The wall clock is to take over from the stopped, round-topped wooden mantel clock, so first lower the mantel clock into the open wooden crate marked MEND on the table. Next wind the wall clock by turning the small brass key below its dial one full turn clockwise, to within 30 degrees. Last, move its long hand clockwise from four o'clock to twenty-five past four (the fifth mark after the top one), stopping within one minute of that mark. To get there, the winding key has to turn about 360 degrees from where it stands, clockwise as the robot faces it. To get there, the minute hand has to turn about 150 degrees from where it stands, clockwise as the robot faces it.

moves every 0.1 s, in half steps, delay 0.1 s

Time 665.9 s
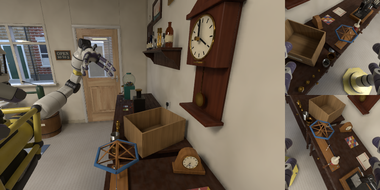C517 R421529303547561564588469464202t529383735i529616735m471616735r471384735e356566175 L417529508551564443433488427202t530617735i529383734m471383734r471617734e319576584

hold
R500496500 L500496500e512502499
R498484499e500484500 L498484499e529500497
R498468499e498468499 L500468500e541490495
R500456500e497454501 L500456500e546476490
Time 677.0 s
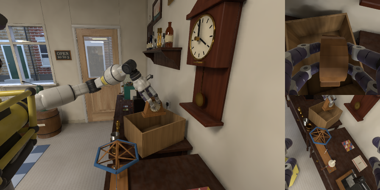C517 R421502303547561564588469464202t529383735i529616735m471616735r471384735e355539175 L522590495553584508529491405054t530541734i529461734m471459734r471538734e387567546

hold
hold
hold
L496510498
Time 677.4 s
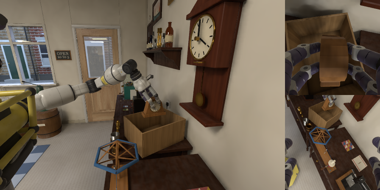C517 R421502303547561564588469464202t529383735i529616735m471616735r471384735e355539175 L523590495553585508529492405054t530541734i529461734m471459734r471538734e387567546

L496530498
L496558498
L497576501
L496588498
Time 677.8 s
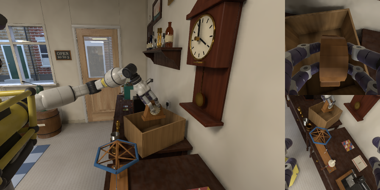C517 R421502303547561564588469464202t529383735i529616735m471616735r471384735e355539175 L522602494553584509529492405054t530541734i529461734m471459734r471538734e386573548

L496590500
L496592498
L497592501
L499588502
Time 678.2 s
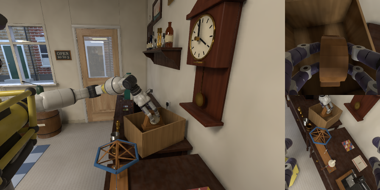C517 R421502303547561564588469464202t529383735i529616735m471616735r471384735e355539175 L522623494553584509529492405054t530541734i529461734m471459734r471538734e384584551

L498588499
L496578498
L498556499
L496536498
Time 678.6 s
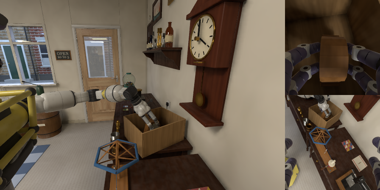C517 R421502303547561564588469464202t529383735i529616735m471616735r471384735e355539175 L522641494553584509529492405054t530541734i529461734m471459734r471538734e382593553

L496526498
L497518501
L499512502
L498504499
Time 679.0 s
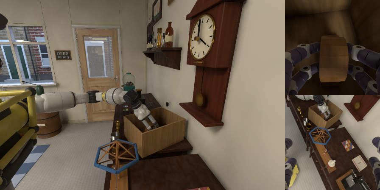C517 R421502303547561564588469464202t529383735i529616735m471616735r471384735e355539175 L522646494553584509529492405054t530541734i529461734m471459734r471538734e382595553

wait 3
L498506499t500484496i500524493m500524494r500477493
Lt500494499i500508498m500508498r500492498
Lt500501500i500499500m500499500r500501500
Lt500503500i500497500m500497500r500503500
Lt500505500i500496500m500496500r500505500
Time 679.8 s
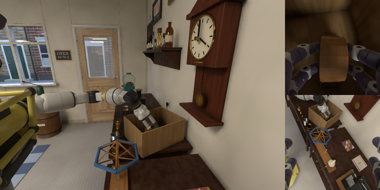C517 R421502303547561564588469464202t529383735i529616735m471616735r471384735e355539175 L522646494553584509529492405057t530542735i529459734m471457734r471540734e382595553

Lt500511500i500488500m500490500r500513500
Lt500508500i500488500r500511500
Li500492500m500495500r500507500
Li500498500
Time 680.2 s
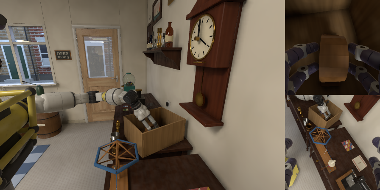C517 R421502303547561564588469464202t529383735i529616735m471616735r471384735e355539175 L522647494553584509529492405078t530552734i529448734m471448734r471551734e382596553

hold
L500496500
L500480500
L500460500
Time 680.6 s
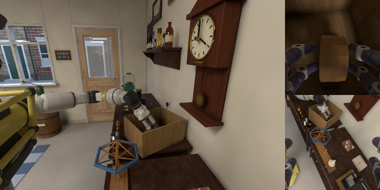C517 R421502303547561564588469464202t529383735i529616735m471616735r471384735e355539175 L522646494553584508529492405079t530552734i529448734m471448734r471552734e382595553

L500436500
L502418501
L500406500
L500398500
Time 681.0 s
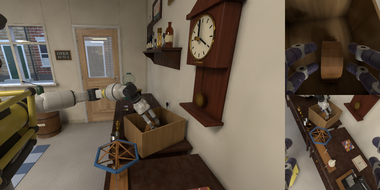C517 R421502303547561564588469464202t529383735i529616735m471616735r471384735e355539175 L522629494553584508529491405078t530552734i529448734m471448734r471552734e383587552

L501402498
L503410499
L501436498
L502462501
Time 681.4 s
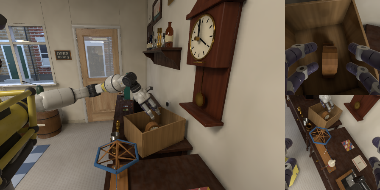C517 R421502303548561564588469464202t529383735i529616735m471616735r471384735e355539175 L522610494553585508529491405079t530552734i529448734m471448734r471552734e385577550

L500486500
L502496501501500498500
hold
hold
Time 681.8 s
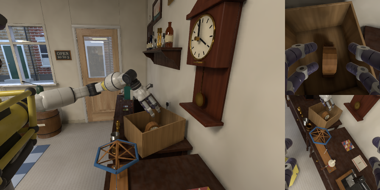C517 R421502303547561564588469464202t529383735i529616735m471616735r471384735e355539175 L522608494553584508529492405079t530552734i529448734m471448734r471552734e385576550

L498484490496496495500t500494500i500506500m500505500r500494500
L499462477492490489500t500488500i500512500m500512500r500488500
L498432456485484481500t500488500i500512500
L500410441480480474500t500488500i500512500m500511500r500488500
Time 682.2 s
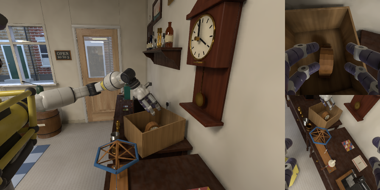C517 R421502303547561564588469464202t529383735i529616735m471616735r471384735e355539175 L522600489559580507534483408058t530541734i529457734m471457734r471542734e385575550

L499400434478476473500t500488500i500512500m500511500r500489500
L501396430476476472500t500499500i500501500m500501500r500499500
L503396427476476469500t500494498i500509498m500509498r500492498
L503396429474476468500t500497500i500504500m500504500r500496500
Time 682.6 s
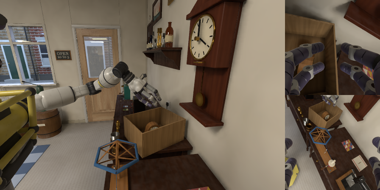C517 R421502303547561564588469464202t529383735i529616735m471616735r471384735e355539175 L523577474574567507544459420043t530534734i529465734m471464734r471535734e387571546

L505398430474478468500t500496500i500504500m500504500r500496500
L507400427472480467500t500499501i500501501m500502501r500499501
L510402426470480466500t500495499i500509498m500508498r500492498
L512402422469480465500t500500501i500501500m500502500r500499500
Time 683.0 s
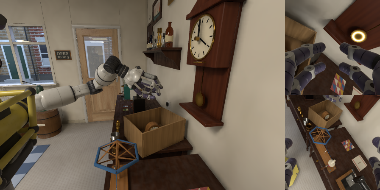C517 R421502303547561564588468464202t529383735i529616735m471616735r471384735e355539175 L524554459586550508544433440032t530529734i529471734m471471734r471529734e393568538

L514404422469482465500t500496499i500506499m500505499r500494499
L519406422468484463500t500503501i500496502m500497502r500503502
L522406419464486461500t500502500i500497501r500503501
L525408418462488460500m500497501
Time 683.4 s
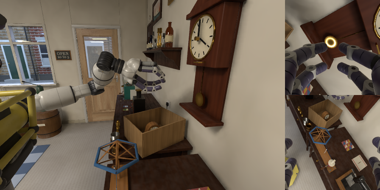C517 R421502303548561563588468464202t529383735i529616735m471616735r471384735e355539175 L528532443595530509531411466031t530529734i529472735m471472734r471528734e401566525

L531412419463490458500e530490439
L542418425465490459500e513444450
L559432443470492466500e502418458
L577448461477496474500e496418460
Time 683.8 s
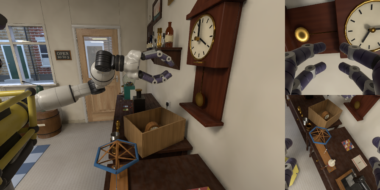C517 R421502303548561563588468464202t529383735i529616735m471616735r471384735e355538175 L538514427599507513508401493034t530530734i529471735m471470735r471530734e406556512

L587470485489500483500e489420469
L584488499496502491500e485428476
L562494510e490458488
L538498509e496488498
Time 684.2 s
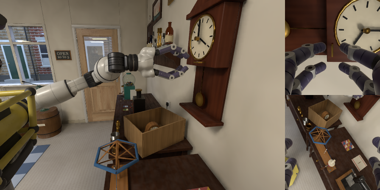C517 R421502303548561563588468464202t529383735i529616735m471616735r471384735e355539175 L555509425599500515500400500034t530530734i529471735m471470735r471530734e405542503

L519504508
L506502506
hold
hold
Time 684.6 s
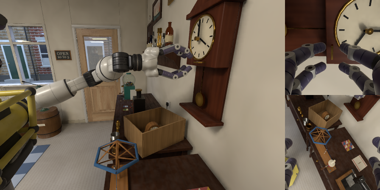C517 R421502303547561564588469464202t529383735i529616735m471616735r471384735e355539175 L557509426599500514500400500034t530530734i529471735m471470735r471530734e404542504

hold
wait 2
L502502501
hold
hold
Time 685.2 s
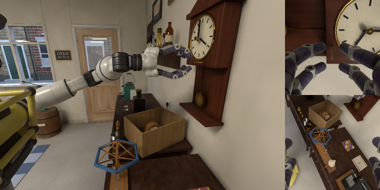C517 R421502303547561564588469464202t529383735i529616735m471616735r471384735e355539175 L557509426599500514500400499034t530530734i529471735m471470735r471530734e405542504

hold
L511498501t500495500i500505500m500505500r500495500
L523500503
L536502505i500505500m500505500
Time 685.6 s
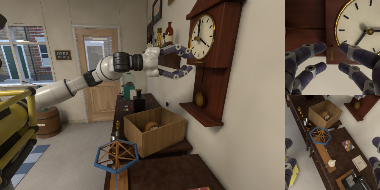C517 R421502303548561564588468464202t529383735i529616735m471616735r471384735e355539175 L560509426599500514500400500027t530526734i529474735m471474735r471527735e405542502

L542500506498500499500t500495500i500505500m500505500r500495500
L543500505i500505500m500505500r500495500e501486476
L538500504t500495500i500505500m500505500r500495500e496474478
L527498505t500495500i500505500m500505500r500495500e497482485
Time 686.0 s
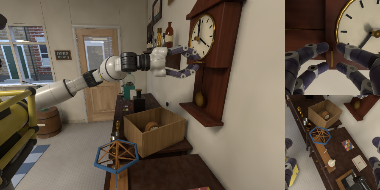C517 R421502303548561564588468464202t529383735i529616735m471616735r471384735e355539175 L569509427599500514500400500016t530521734i529479735m471479735r471521734e406540497

L516500504i500505500m500505500r500495500
L508502502t500495500i500505500m500505500r500495500
Lt500496500i500505500m500505500r500495500
Lt500495500i500505500m500505500r500495500
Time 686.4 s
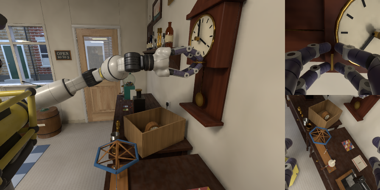C517 R421502303547561564588469464202t529383735i529616735m471616735r471384735e355539175 L571509428599500514500400500004t530515734i529485735m471484735r471516735e406540496

L500498500502500501500t500496500i500505500m500500499r500495500
L502498501512500502500t500496500i500505500m500500499r500499500
L500496500528500503500t500499499i500503498m500506498r500496498
L500496500555500507500t500493496i500512494m500516494r500487494
